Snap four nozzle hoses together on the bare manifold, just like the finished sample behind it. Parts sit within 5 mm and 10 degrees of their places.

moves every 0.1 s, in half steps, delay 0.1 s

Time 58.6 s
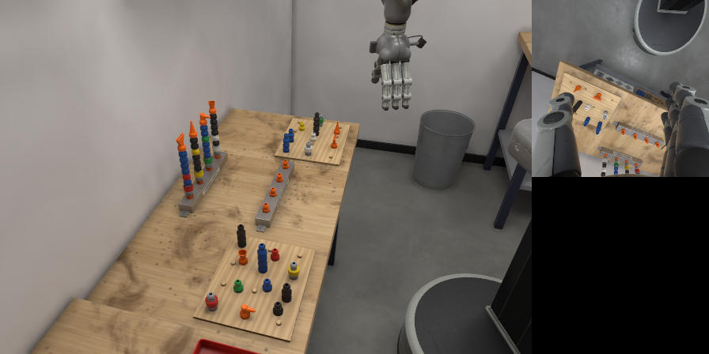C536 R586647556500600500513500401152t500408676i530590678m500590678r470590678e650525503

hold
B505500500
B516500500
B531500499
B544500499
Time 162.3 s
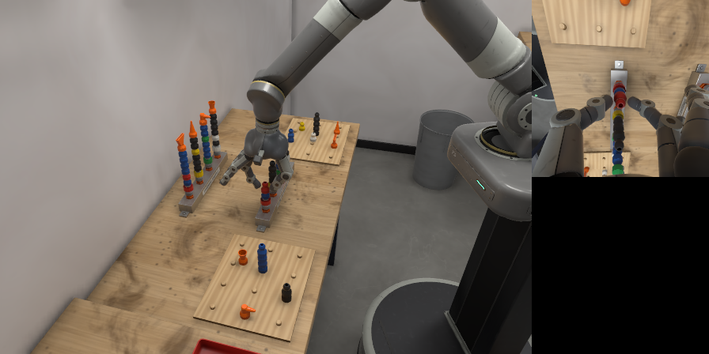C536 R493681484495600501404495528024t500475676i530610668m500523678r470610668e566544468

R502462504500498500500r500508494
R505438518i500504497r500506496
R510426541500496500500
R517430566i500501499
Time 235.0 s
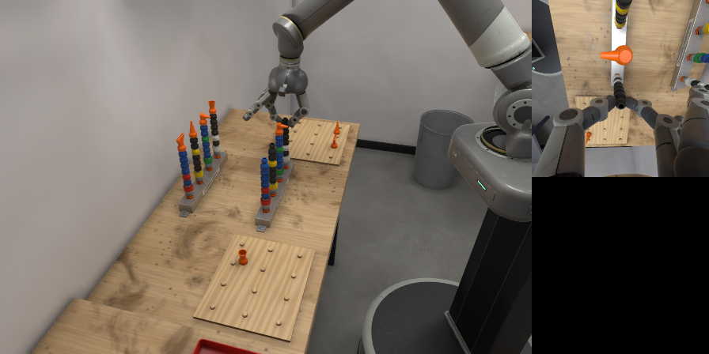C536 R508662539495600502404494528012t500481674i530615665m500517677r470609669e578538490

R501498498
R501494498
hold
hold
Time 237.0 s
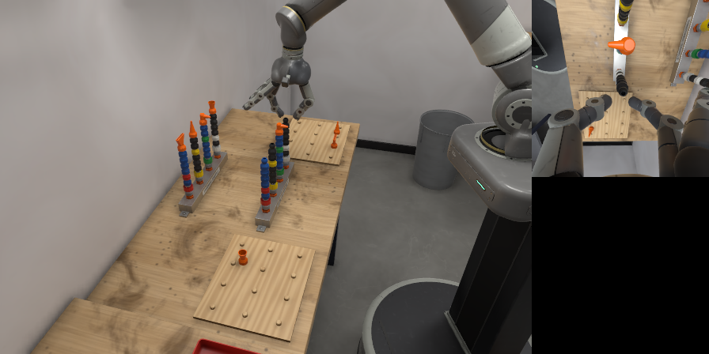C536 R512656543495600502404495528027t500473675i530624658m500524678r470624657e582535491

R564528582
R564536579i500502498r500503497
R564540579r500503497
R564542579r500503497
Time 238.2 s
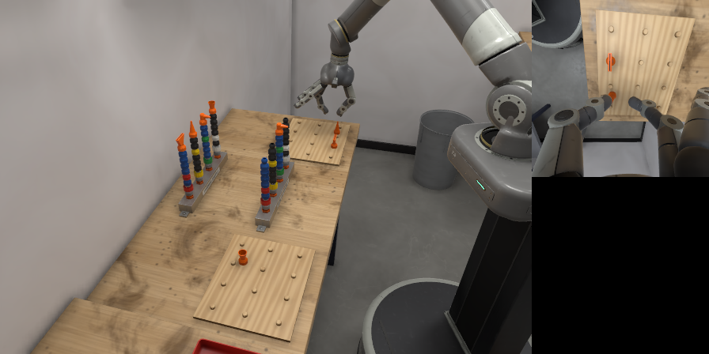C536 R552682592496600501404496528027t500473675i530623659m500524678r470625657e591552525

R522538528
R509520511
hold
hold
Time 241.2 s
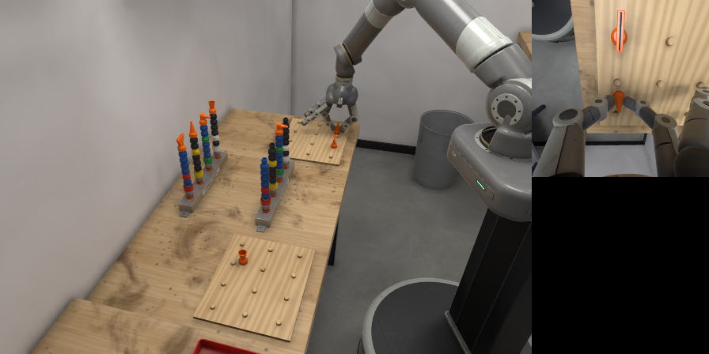C536 R559704601495600501404495528011t500480675i530620661m500514677r470621660e590566535

R498460496t500507498i500492506r500492506
R490440483i500492505r500492505
R481426467i500492505r500492505
R472420453i500493504r500492505
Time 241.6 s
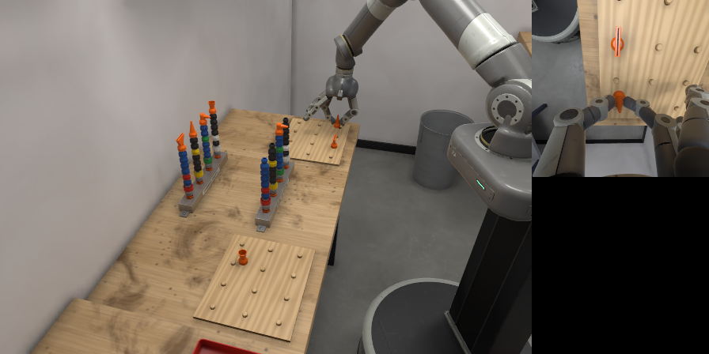C536 R557694598495600502404495528010t500480675i530609669m500514677r470611668e591560532

R464424443i500492504r500492505
R462432436500500497500i500493504r500492505
R460436432i500493503r500493504
R457440428i500494503
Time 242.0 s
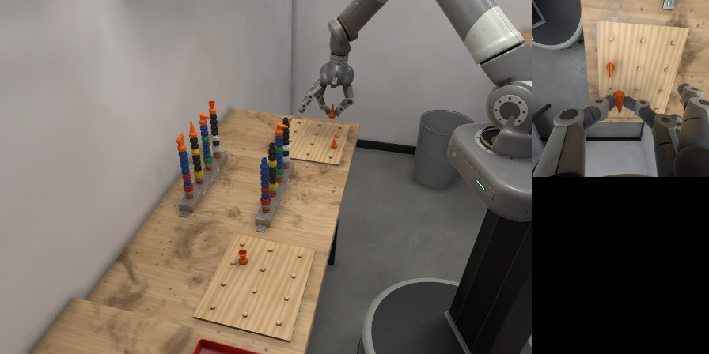C536 R551680588495600502404495528010t500480675i530602673m500514677r470603673e590547519

R456442427
R453446425
R454448423i500498501r500498501
R454450423
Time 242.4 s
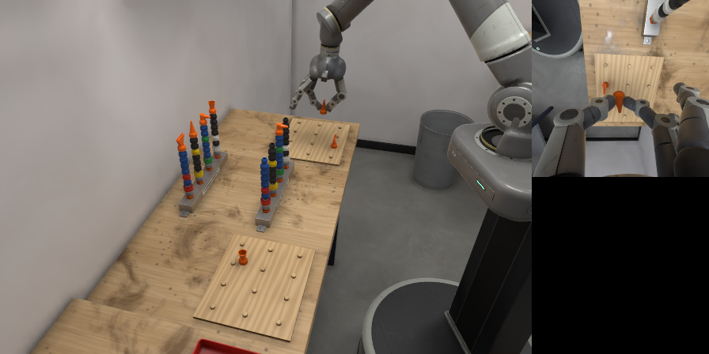C536 R539665569496600502404495528010t500480675i530596676m500514677r470599675e590538506

R452452422
R450456421
R452458419
R452460419
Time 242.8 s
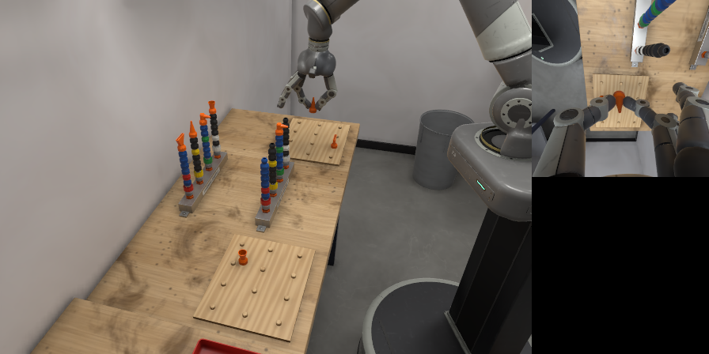C536 R529655552496600502404495528010t500480675i530595676m500514677r470597676e590531494

R452462419
R448464417
R448468417
R448472417
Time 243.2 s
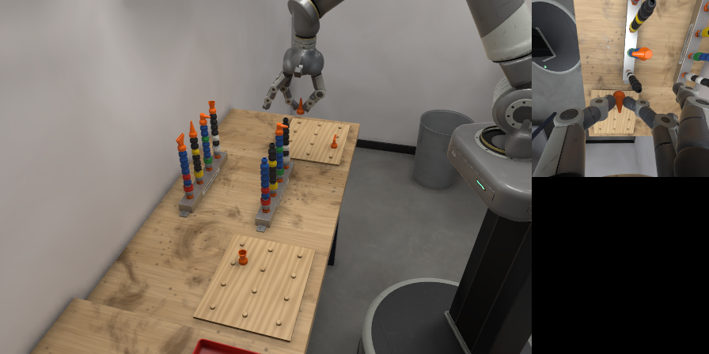C536 R519647536496600502404495528010t500480675i530595676m500514677r470597676e591528485

R448476414
R448484414
R448492414
R452512419
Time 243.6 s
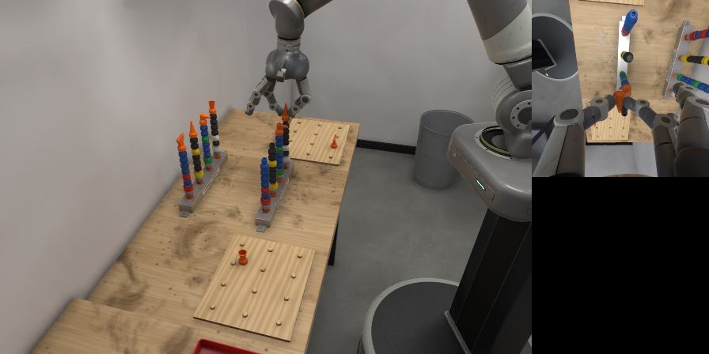C536 R507642517496600502404496528010t500480675i530595676m500514677r470597676e589527478

R458528431
R474538457
R490538483499500502500
R500524497
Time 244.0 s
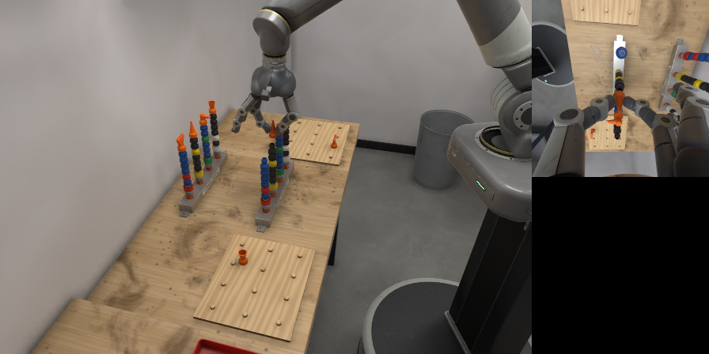C536 R498648503496600502404496528010t500480675i530595676m500514677r470597676e583530474

hold
hold
hold
R497506500
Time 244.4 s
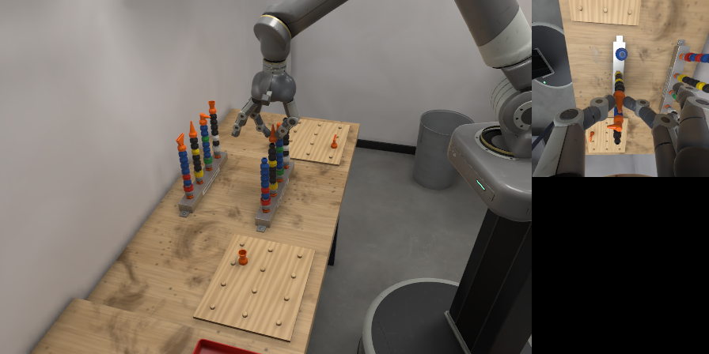C536 R498650502496600501404496528010t500480675i530595676m500514677r470597676e582531474

R494512501
R496518499
R498522499
R501522498
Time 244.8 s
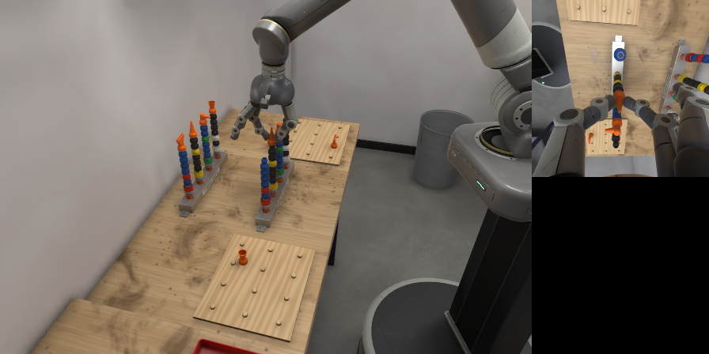C536 R497653502496600501404496528010t500480675i530595676m500514677r470597676e580532474

R500520500
R500518500
R503522500
R500524500
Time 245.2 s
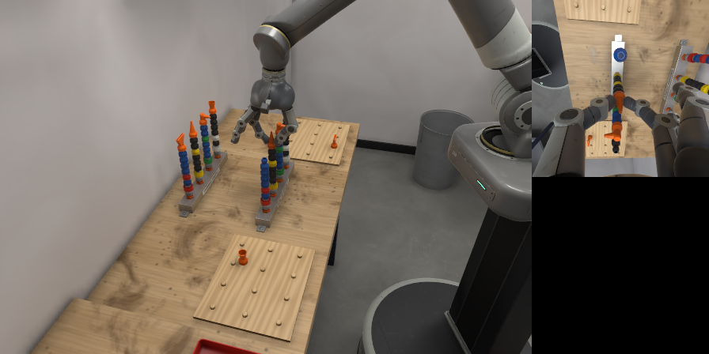C536 R497656502495600501404495528009t500481675i530595676m500514677r470597676e579533475

R500524500t500503499i500501499m500493498
Rt500502500i500506497m500494499r500504498
R501524498i500509496r500506496
Ri500509495r500508495
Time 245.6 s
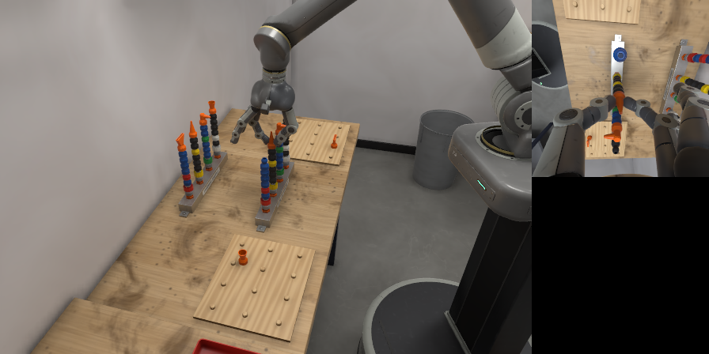C536 R497656503495600502404495528009t500481674i530598675m500514676r470598675e579533475

Ri500507496r500507496
R503522500
R503514500
R500504500
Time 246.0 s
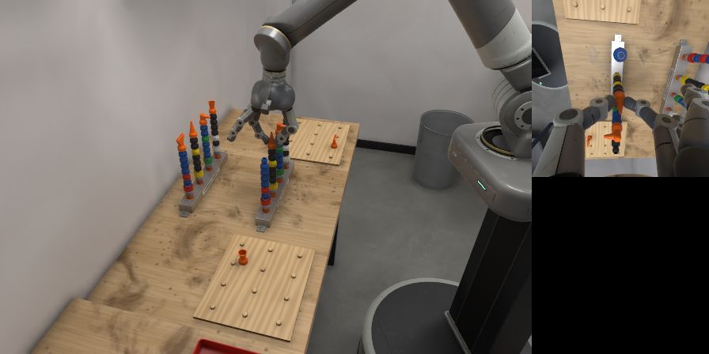C536 R497656503495600502404495528010t500481675i530606671m500514676r470606670e579533475

R500498500i500502499r500501499
R500494500
R500494500t500505499i500499500m500493498r500499500
Rt500506498i500496502m500491497r500497502
